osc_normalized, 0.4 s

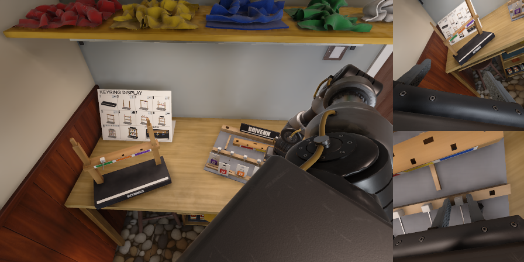R 220 -698 44, 8 -19 -98, -92 -39 0, 33. L 341 138 268, 75 -59 -30, -59 -40 -70, 110. Base. Head -45 46. Camera 107 -58 826, 49 -49 -72, -71 -71 0

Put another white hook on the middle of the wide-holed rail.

[-0.004, 0.003, 0.003, 0.000, 0.000, 0.000, 1.00, 0.000, 0.000, 0.000, 0.000, 0.000, 0.000, -1.00, 0.000, 0.000, 0.000, 0.000, 0.000]
